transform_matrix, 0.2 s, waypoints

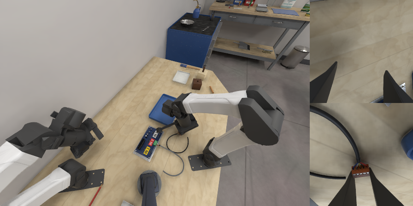R 217 -197 822, 9 -38 -92, 98 22 1, 25. L 234 253 932, 41 -15 -90, 46 -82 35, 75. Camera -83 -11 1442, 65 -9 -76, -14 -99 0
right matrix: -0.195 0.976 0.092 0.217 0.900 0.216 -0.379 -0.197 -0.390 0.009 -0.921 0.822; gripper: 0.025
left matrix: 0.787 0.457 0.414 0.234 0.555 -0.818 -0.153 0.253 0.269 0.350 -0.897 0.932; gripper: 0.075

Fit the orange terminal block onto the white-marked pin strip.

right matrix: -0.194 0.976 0.095 0.218 0.901 0.216 -0.376 -0.196 -0.388 0.013 -0.922 0.839; gripper: 0.015
